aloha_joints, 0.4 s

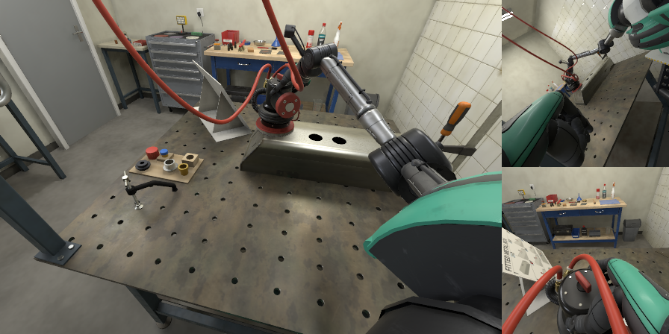R joints 57 51 -22 64 42 -60 64, 668 -529 298, 55 33 -77, 52 -85 1, 77, tips 19 4 124, 21 96 124, 3 97 125, -13 94 122, -27 88 110. L joints 114 97 -101 105 -31 82 105, 346 319 338, 6 -42 -91, -9 90 -42, 0, tips 21 -44 80, 17 -47 124, 6 -44 75, -10 -40 66, -22 -38 60. Torso joints 346. Base. Head -32 38. Camera 88 -45 564, 65 -42 -64, -53 -85 2
[1.986, 1.689, -1.771, 1.835, -0.534, 1.430, 1.839, 0.00, 0.021, -0.044, 0.080, 0.017, -0.047, 0.124, 0.006, -0.044, 0.075, -0.010, -0.040, 0.066, -0.022, -0.038, 0.060, 0.995, 0.892, -0.376, 1.112, 0.727, -1.051, 1.123, 0.80, 0.019, 0.004, 0.124, 0.021, 0.096, 0.124, 0.003, 0.097, 0.125, -0.013, 0.094, 0.122, -0.027, 0.088, 0.110, 0.346, 0.000, 0.000, 0.000, -0.560, 0.662]

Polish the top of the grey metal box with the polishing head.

[1.985, 1.685, -1.772, 1.832, -0.533, 1.428, 1.839, 0.00, 0.021, -0.044, 0.080, 0.017, -0.048, 0.125, 0.006, -0.044, 0.074, -0.010, -0.040, 0.066, -0.022, -0.039, 0.060, 1.046, 0.859, -0.386, 1.018, 0.739, -1.035, 1.062, 0.65, 0.020, 0.065, 0.104, 0.021, 0.065, 0.124, 0.004, 0.072, 0.123, -0.012, 0.087, 0.122, -0.027, 0.088, 0.109, 0.346, 0.000, 0.000, 0.000, -0.559, 0.662]
